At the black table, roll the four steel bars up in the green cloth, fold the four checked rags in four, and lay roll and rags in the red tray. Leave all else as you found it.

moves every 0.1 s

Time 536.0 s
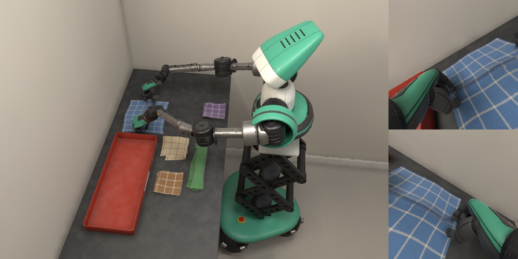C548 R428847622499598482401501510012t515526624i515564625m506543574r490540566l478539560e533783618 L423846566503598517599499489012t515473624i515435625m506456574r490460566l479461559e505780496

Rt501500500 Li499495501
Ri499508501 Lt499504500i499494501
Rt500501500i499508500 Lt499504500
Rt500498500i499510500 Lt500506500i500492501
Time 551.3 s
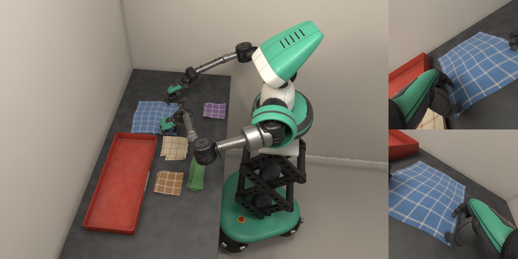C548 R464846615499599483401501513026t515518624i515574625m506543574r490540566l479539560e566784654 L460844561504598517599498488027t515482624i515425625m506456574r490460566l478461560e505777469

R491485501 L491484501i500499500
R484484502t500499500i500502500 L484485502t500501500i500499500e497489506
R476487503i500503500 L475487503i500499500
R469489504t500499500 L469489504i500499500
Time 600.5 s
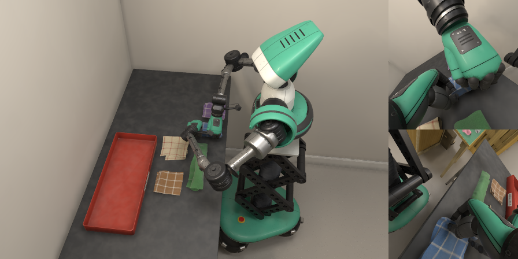C548 R524844550495596528488527404000t515540624i516556625m507545567r490541560l479540555e551789640 L503843552518596521488523404000t516460623i516444624m507455563r490457556l478458551e519786443

R500500499496500501500i499504501m500498505 L500500498497500500500t500500499i500502499m500503505r500501503l501501503
R500500498496500501500t500492500i499507501m500499504r500499503l500500502 L500500498496500500500t499508501i499494501m500501509r500502508l501503506
R500500498496500500500t500496500i499504500 L500500499495500500500i499495501r500501505l501502506e495493503
R500499498496500500500t500495500i499505500m500500502l500500502 L500499499495500501500t499510501i499491501m500499504e495493503
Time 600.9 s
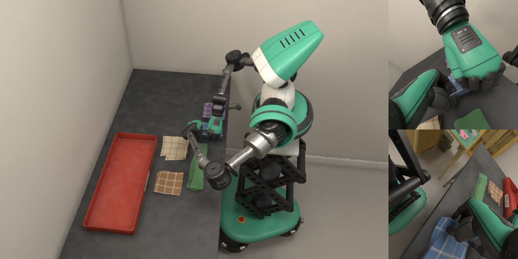C548 R524844549494597523488522403006t515532624i515562625m507543572r490539564l478540558e553790642 L503843551518597516488518402003t515466624i516440625m507457572r490459563l479461557e518784444

R500499499495500500500i500503500m499500502r500501501 L500499498495500501500t500505500i499497500m500500502r500500502
R500499498494500501500t500496500i500504500m499501502r500501501 L500499498494500501500t500505500i499496500m500500502l500500502
R500499498493500501500r500501501l501499501 L500499498493500501500t500502500i500498500r500500502
R500498498492500501500t500497500i499503500 L500498498493500501500t500503500i500496500r500500502
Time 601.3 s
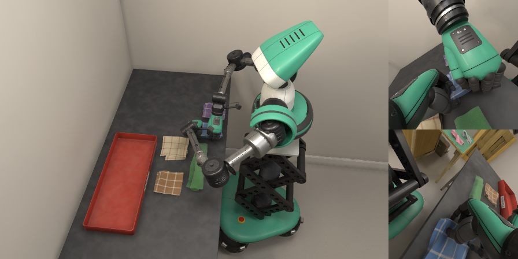C548 R524844548493599515488514402012t515528624i515566625m506544575r490540565l478540559e556791644 L503843550516598508488510401012t515472624i515435625m507456574r490459565l478461559e516782445

R500497498492500501500t500497500i499503500 L500496498493500501500
R500494497493500501500 L499493498493500501500t500503500i500497500
R500491497494500501500t500498500i500503500 L500490497494500500500i500498500
R500485498496500500500i500502500 L500485497496500500500
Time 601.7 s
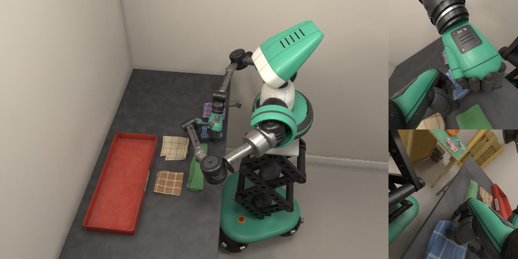C548 R523842547492599506488504401016t515525624i515568625m506544575r490540566l479539559e559791646 L503841549516599499488501401016t515475624i515431625m507456575r490459566l478461560e514779447

R500480499497500500500t500498500i500502500 L500480498497500500500t501502500i500498500e497487500
R499475504498502500500 L497476497498500501500
R499474512499505499500t500498500i500502500 L494476494499500502500t500502500i500498500
R497476523500509498500i500501500 L489481489501500503500
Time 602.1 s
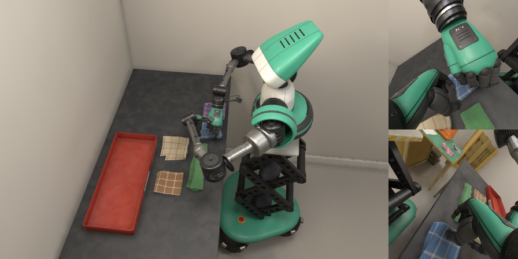C548 R523833549492600503485501401019t515523624i515571625m506544575r490540566l479539559e560787649 L502832547514599496488498401019t515477624i515429625m507456575r490459566l478461560e514774446

R495479533499513497500t501498500i500502500 L484486485501500504500t500502500i500498500
R494482542499516497500 L479492481501500506500
R493484547499518496500 L476494480501501507500t500502500
R493485549499519496500 L476496479502501506500
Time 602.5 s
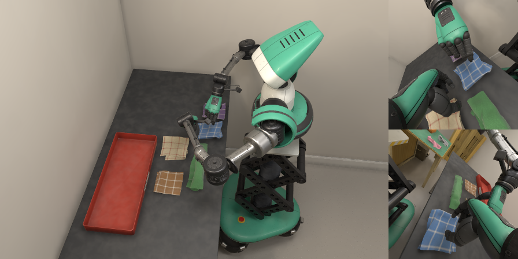C548 R521825564496600502465501406022t515522624i515572625m506544575r490540566l479539559e573781658 L494828540507600498488499401022t515479624i515428625m507456574r490459566l478461560e517772441

R493487549499520496500t500498500i500501500 L477498480501500506500i500499500
R493489548498520497500 L479500482501500505500
R493492547498519497500 L481500485501500504500
R492495546498519497500 L483502488501500503500
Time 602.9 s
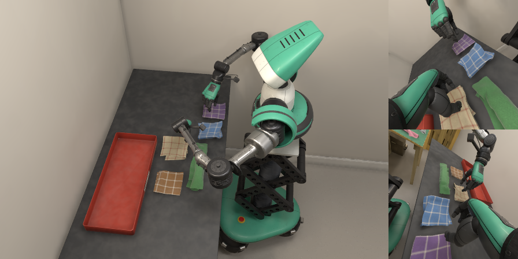C548 R519821583501600500441500419024t515520624i515573625m506544575r490540566l479539559e590773664 L485828533500600500487500401023t515479624i515427625m507456574r490459566l478461560e520772437

R492497545498519497500i500501500 L484503491
R492498544497519497500 L485504492500500502500e499498501
R492498545497519498500 L486504492
R492498545497520498500 L486504491501500502500
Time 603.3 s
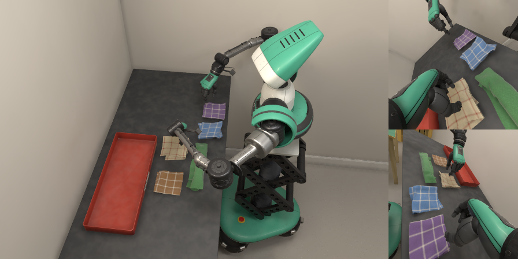C548 R516820601504600495422500437024t515520624i516574625m506544575r490540566l479539559e602767665 L479829530497600501488500401023t515479624i515427625m507456574r490459566l478461560e520772437

R492498544498520498500t500499500i500501500 L486504491t500501501i500499500
R493498544498519498500 L485504491501500502500
R493498544498519498500 L485504492t500501500
R493498541498517498500 L487504492500500502500
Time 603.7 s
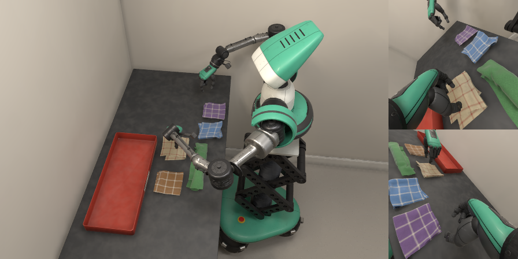C548 R513819619505599490408501461026t515519624i516575625m506544575r490540566l479539559e610762664 L473831526495600502488502401024t515480625i515426625m507456574r490459566l478461560e520773437

R493498535498515498500 L489503494
R495499526498511499500 L491502495
R497499516499508499500 L494501497501500501500
R499499508
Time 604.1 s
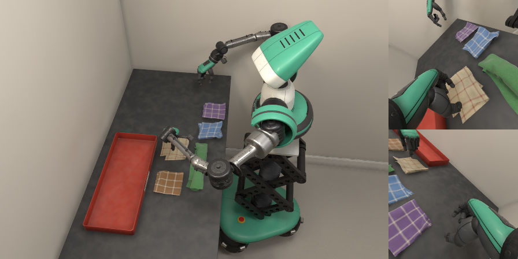C548 R511819629505599487403501475026t515519624i516575625m506544575r490540566l479539559e612761664 L469832524494600502487501401025t515481624i515426625m507456574r490459566l478461560e520774437

hold
hold
hold
L500503500
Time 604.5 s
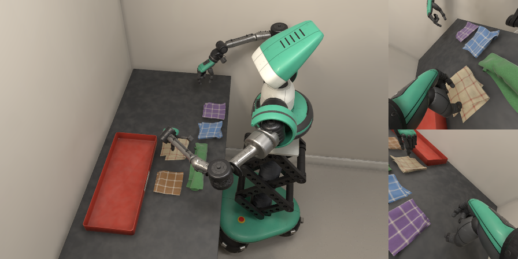C548 R511818630505599487403502478026t515519624i516575625m506544575r490540566l479539559e612761664 L469832524493600503487502401025t515481624i515426625m507456574r490459566l478461560e520774437

L500507501t500501500
L500512502
L499516503i500499500
L499519503
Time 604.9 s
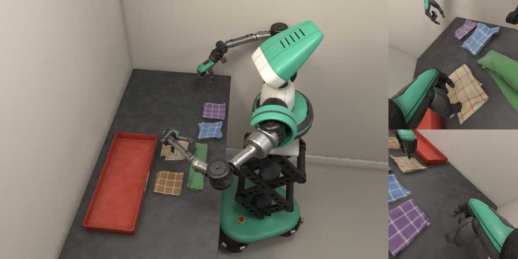C548 R511818630505599487403502477026t515519624i516575625m506544575r490540566l479539559e612761664 L468837525493600503487502401026t515481624i515425625m507456574r490459566l478461560e519776438

L499519503
L500516502
L500512501
L500510500e498500502
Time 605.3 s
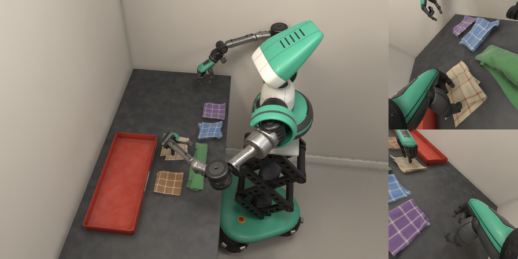C548 R511818630505599487403502477026t515519624i516575625m506544575r490540566l479539559e612761664 L468843526493600503488502401026t515482624i515425625m507456574r490459566l478461560e519778439

L500509500
L500506500
hold
L500503500
hold
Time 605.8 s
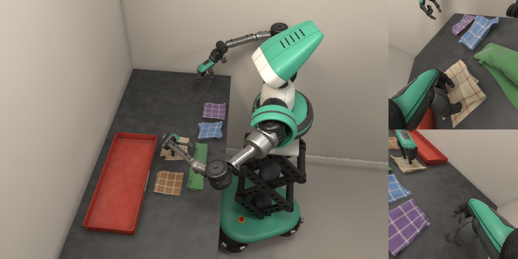C548 R511818630505599487403502477026t515519624i516575625m506544575r490540566l479539559e612761664 L468845526493600503487502401026t515482624i515425625m507456574r490459566l478461560e519778440

Li499499500
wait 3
L500502500t500498500i500501500
L500502501t501493499i501506499m500500499r500500499l500500499
L501502502499500500500t501484497i502516497m500500497r500500497l501500497
L501502502t502474493i503525493
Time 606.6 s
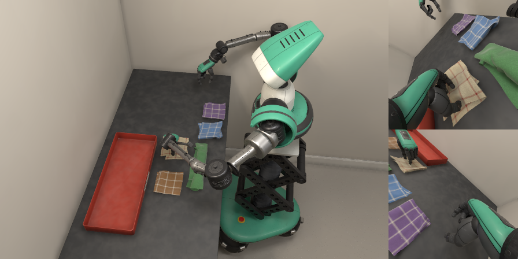C548 R511818630505599487403502477026t515519624i516575625m506544575r490540566l479539559e612761664 L468845526493600503487502401021t515478624i515428625m507456574r490459565l478461559e518778440

L501502502t503472491i504528490m500500497r500500497l501500497
L500501502t502482494i503517494m500500497r500500497
L500500502t500490498i501509498m500500497r500500497l500500498
L500500502t500493499i500506499m500500497r500500497l500500498
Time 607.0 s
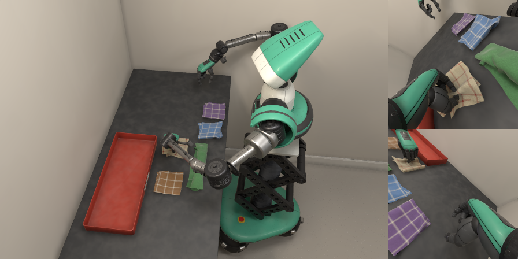C548 R511818630505599487403502477026t515519624i516575625m506544575r490540566l479539559e612761664 L468845527493600502487501401000t517463621i518445622m507456569r490459561l479461555e518778441

L500501502t500495500i500504500m500500497l500499498
L500501503499500500500t500497500i500503500r500500498l500500498
Lt500499500i500501500m500500501r500500501l501500500
R500500500 L501502502t499503501i499497501m499499503r500500504l501501502
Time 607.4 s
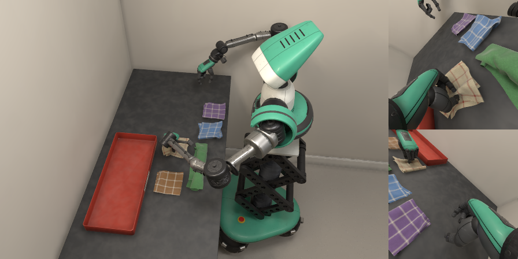C548 R511818630505599487403502477026t515519624i516575625m506544575r490540566l479539559e612761664 L469845528493600501487501401000t516463622i516444623m507456567r490460559l479460553e517778441

L501502502t499506502i499493502m499500505l500501506
L501501503t499505502i499494502m500501506r500500506
L500501503t500498500i500499500r500500503
Lt500491498i500505499m500500499r500500499l500499499
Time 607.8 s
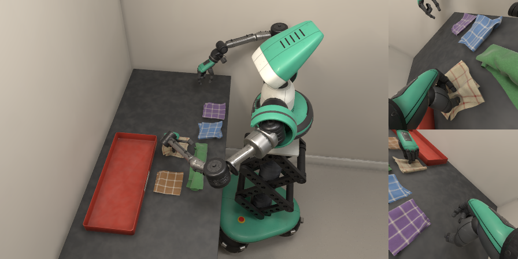C548 R511818630505599487403502477026t515519624i516575625m506544575r490540566l479539559e612761664 L469845529493600501487501401004t515468624i516441624m506457573r490460565l479462559e517778442

Lt501490497i501506498m500500497l501500497
Lm500500497r500500497l501499497
Lt500496499i500503500m500500497r500500497l501499497
Lt500497500i500502500m500500497
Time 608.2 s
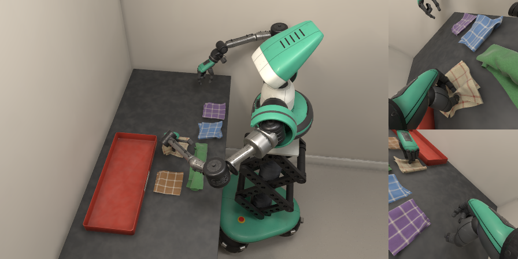C548 R511818630505599487403502477026t515519624i516575625m506544575r490540566l479539559e612761664 L469845529493600501487501401000t516463623i516443624m506457570r491460562l479461556e517778442

Lt500498500i500501500m500500497r499500497l500500498
L500502500t500496499i500502499m500500497r499499498l500499499
Lt500491498i501507498m500499498l500499499
Lt501488496i502510497m500499498r500499498l500499499
Lm500499498r500499498l500499498
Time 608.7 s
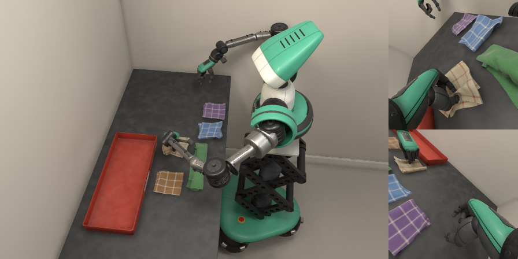C548 R511818630505599487403502477026t515519624i516575625m506544575r490540566l479539559e612761664 L469845529493600501487501401000t515463624i516444624m507456566r490459559l479459553e517778442

Lt501488496i502511496m500499498r500499498
Lm500500498
Lr500499499l500500499
Lm500500499
L501501500
L501499500
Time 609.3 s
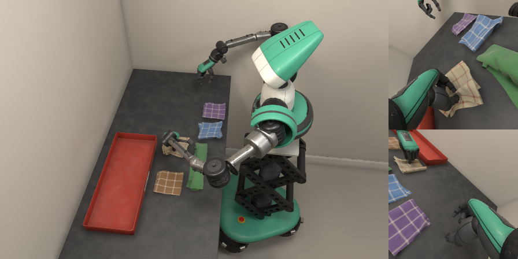C548 R511818630505599487403502477026t515519624i516575625m506544575r490540566l479539559e612761664 L469845529493600501487500401000t516463624i517444624m507455563r490457556l478458551e517778442

L500495501
L500490502
L501484503
L501480504
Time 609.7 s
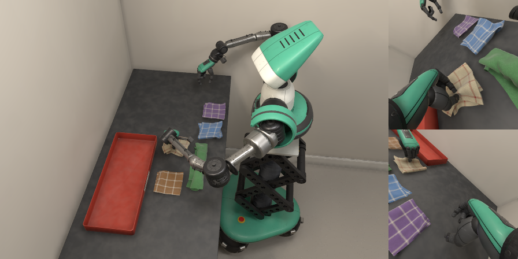C548 R511818630505599487403502477026t515519624i516575625m506544575r490540566l479539559e612761664 L469841530493600501487500401000t516462623i517444624m507455563r490457556l478458551e517777442

L501478505
L501476506
L502475508
L501473509
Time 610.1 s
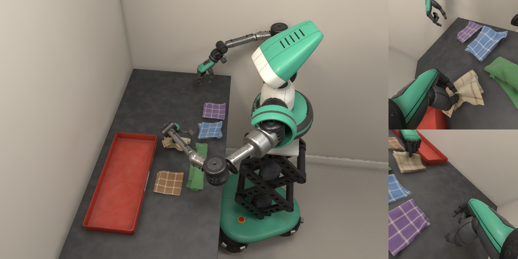C548 R511818630505599487403502477026t515519624i516575625m506544575r490540566l479539559e612761664 L469831533493600501487500401000t515462623i517444624m507455563r490457556l478458551e516774442

L501475509e496487503
L502478508e497489502
L502483506
L501489504
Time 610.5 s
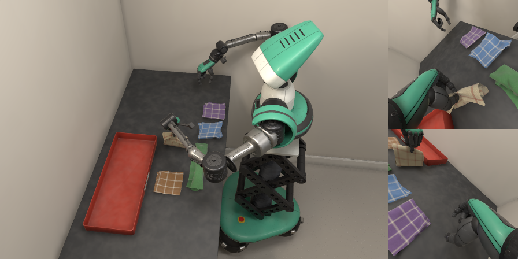C548 R511818630505599487403502477026t515519624i516575625m506544575r490540566l479539559e612761664 L470823536493600501487500401000t515462623i517444624m507455563r490457556l478458551e515771443

L500493502
hold
hold
hold
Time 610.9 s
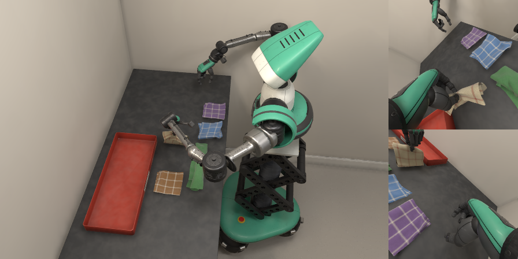C548 R511818630505599487403502477026t515519624i516575625m506544575r490540566l479539559e612761664 L470822536493600501487500401000t515462623i517444624m507455563r490457556l478458551e514770443

hold
hold
hold
hold
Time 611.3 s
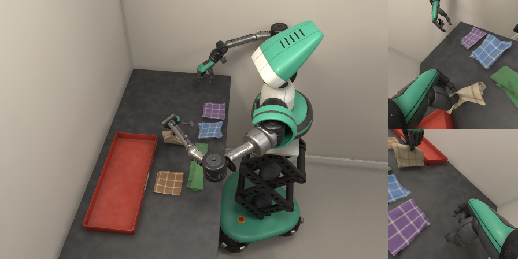C548 R511818630505599487403502477026t515519624i516575625m506544575r490540566l479539559e612761664 L470822536493600501487500401000t515462623i517444624m507455563r490457556l478458551e514770443

hold
hold
hold
L501495502
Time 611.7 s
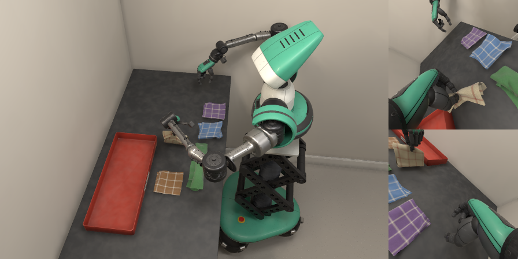C548 R511818630505599487403502477026t515519624i516575625m506544575r490540566l479539559e612761664 L470822536493600501487500401000t515462623i517444624m507455563r490457556l478458551e514770443

L501489504500500501500
L503480509500500502500
L504473513500500503500t501489496
L506465518500500503500
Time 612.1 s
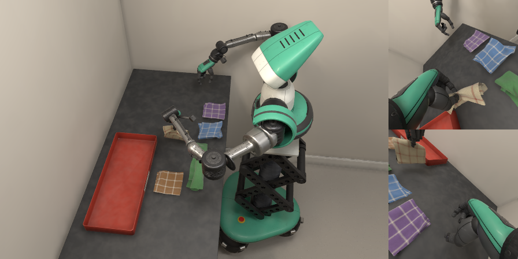C548 R511818630505599487403502477026t515519624i516575625m506544575r490540566l479539559e612761664 L471814540490599501487500401000t515462623i517444624m507455563r490457556l478458551e514768444

L506462522500500503500
L507464528501500503500e491483515
L508469534501500503500
L509476541501500502500
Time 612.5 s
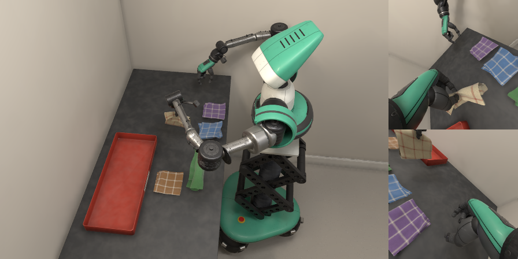C548 R511818630505599487403502477026t515519624i516575625m506544575r490540566l479539559e612761664 L474800552486599502488500401000t515462623i517444624m507455563r490457556l478458551e510762450

L509482547
L509486550501500501500
L509487551e489489539
L509487551502500502500e491488541
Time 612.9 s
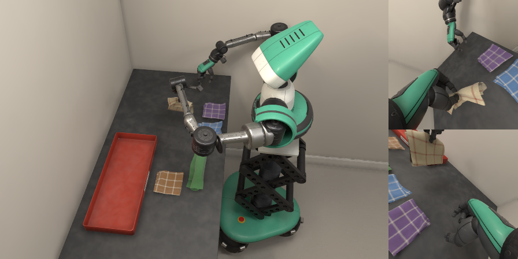C548 R511818630505599487403502477026t515519624i516575625m506544575r490540566l479539559e612761664 L477795572485599503487501401000t515462623i517444624m507455563r490457556l478458551e504758465

L510487552e493490544
L510487552502500501500e496491544
L509487550
L508488545502500501500
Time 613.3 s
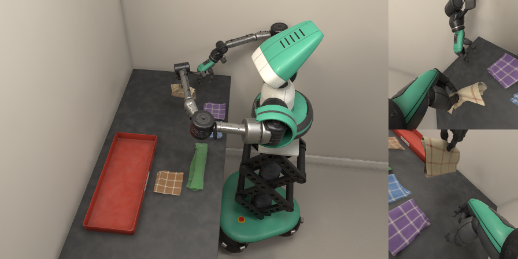C548 R511818630505599487403502477026t515519624i516575625m506544575r490540566l479539559e612761664 L481790592485599504487502401000t515462623i517444624m507455563r490457556l478458551e503754484

L507491538
L505493528
L503495518501499501500
hold
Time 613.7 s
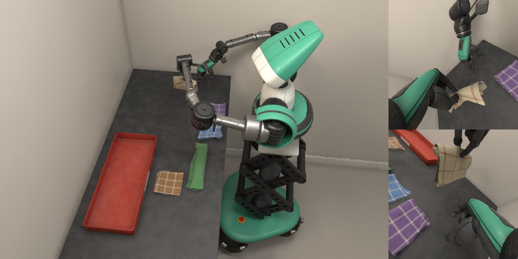C548 R511818630505599487403502477026t515519624i516575625m506544575r490540566l479539559e612761664 L483787602484599505488503401000t515462623i517444624m507455563r490457556l478458551e504753495

L501499502
hold
hold
hold
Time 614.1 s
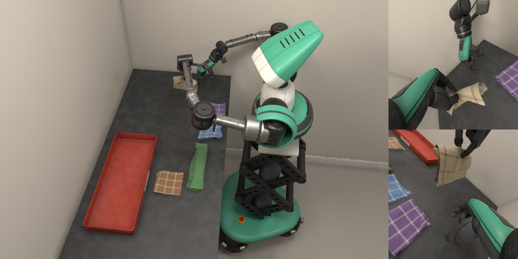C548 R511818630505599487403502477026t515519624i516575625m506544575r490540566l479539559e612761664 L483787603483598506488504401000t515462623i517444624m507455563r490457556l478458551e504753495

hold
hold
hold
hold
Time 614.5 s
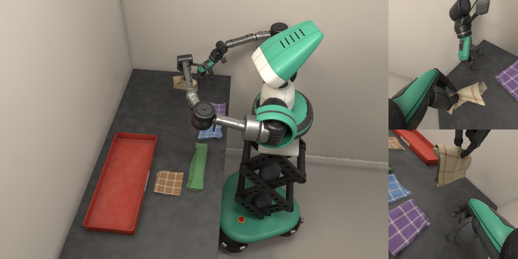C548 R511818630505599487403502477026t515519624i516575625m506544575r490540566l479539559e612761664 L483787603483598506488504401000t515462623i517444624m507455563r490457556l478458551e504753495

hold
hold
L500504500
L500510500
L500520500
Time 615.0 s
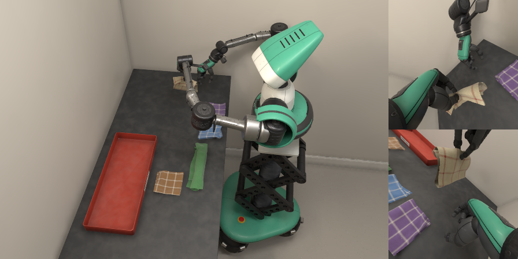C548 R511818630505599487403502477026t515519624i516575625m506544575r490540566l479539559e612761664 L483789603483598506488504401000t515462623i517444624m507455563r490457556l478458551e504754495

L500528500501500499500e498511497
L500537500e498515496
L500541500501501499500e498519498
L500543500501501499500e499522498
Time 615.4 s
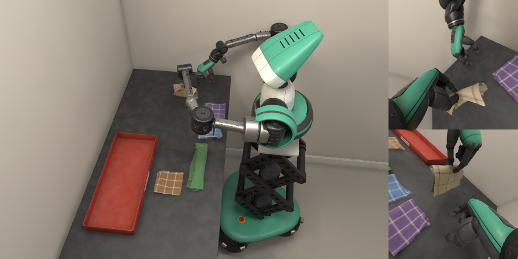C548 R511818630505599487403502477026t515519624i516575625m506544575r490540566l479539559e612761664 L483802603485599506488505401000t515462623i517444624m507455563r490457556l478458551e503760494

L500543500502500499500e500522497
L500541499502500499500e500521497
L500540497502500498500e501521496
L499537494503500499500
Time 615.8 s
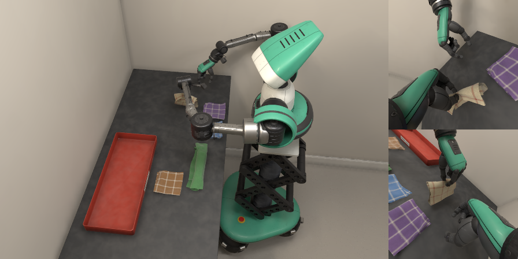C548 R511819630505599487403502477026t515519624i516575625m506544575r490540566l479539559e612761664 L483819603487599509487507401000t515462623i517444624m507455563r490457556l478458551e503768493

L499532491504500499500
L500529488505500499500
L499525485505500499500
L498522484505500500500
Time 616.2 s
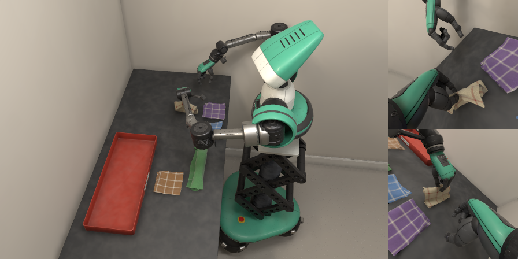C548 R511818630505599487403502477026t515519624i516575625m506544575r490540566l479539559e612760664 L483830599488598514488512402000t515462623i517444624m507455563r490457556l478458551e503776487

L498521483505500500500
L498520482505500499500
L498518481505500499500
L498516481e503509481
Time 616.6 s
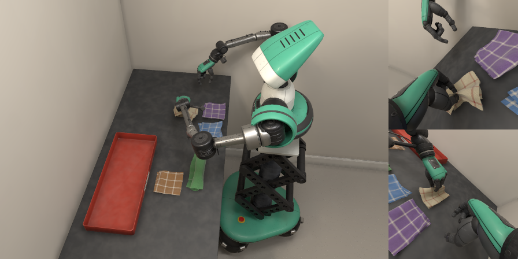C548 R511818630505599487403502477026t515519624i516575625m506544575r490540566l479539559e612760664 L482839592489597521488520403000t515462623i517444624m507455563r490457556l478458551e505783479

L498513482e502505484
L498510485e502502488
L498506488499500500500
L499504491497500500500t501490497i501509497
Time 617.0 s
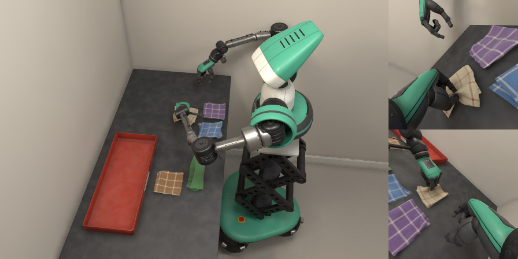C548 R511818630505599487403502477026t515519624i516575625m506544575r490540566l479539559e612760664 L481843586488597522488521403000t515462623i517444624m507455563r490457556l478458551e506784474

L500502494496500500500t501491497
L500500498496500500500t501494498i501506498m500500502r500500502l500501501
L500500499496500500500t501501500i500499500m500501503r500503504l501501503
L500501499496500501500t500507501i499493501m500501509r500502508l501502507
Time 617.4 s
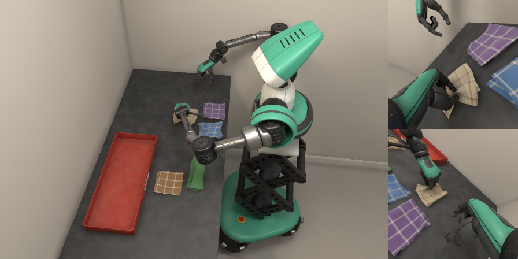C548 R511818630505599487403502477026t515519624i516575625m506544575r490540566l479539559e612761664 L481844584488598517488516402000t515462623i517444625m507455565r490458558l478459552e505783474

L500500498496500501500i499494501m500501505l500501504
L500500498496500501500t500510501i499491501r500500504
L500499498496500500500t500504500i499497500m499500502r500500502l500500502
L500500498496500500500t500506500i499495500l501501503
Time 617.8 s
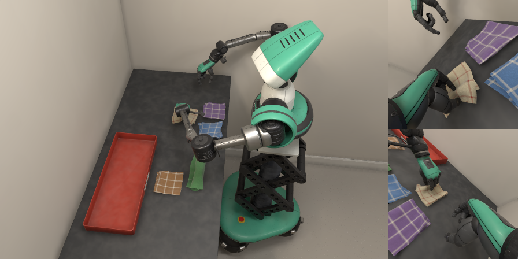C548 R511818630505599487403502477026t515519624i516575625m506544575r490540566l479539559e612761664 L481844583487599512488510401011t515471624i515435626m506456570r490460565l478461557e505781475

L499499498496500501500t500501500i500499500m500500502r500500501
L499499497495500501500t500505500i500495500m500500502
L500499497495500501500t500504500m500500502
L500500498
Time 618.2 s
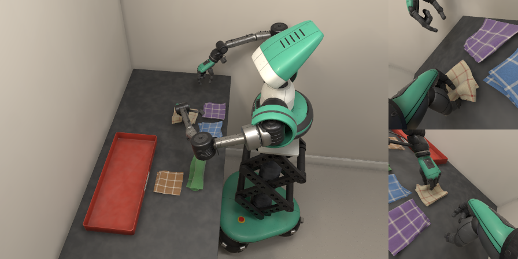C548 R511818630505599487403502477026t515519624i516575625m506544575r490540566l479539559e612761664 L480844582486599505488504401017t515476624i515430626m506456573r490460566l479462559e504779477

Lm500500501
hold
hold
L500499497499500500500t500503500i500497500
L500497494498500500500i500498500
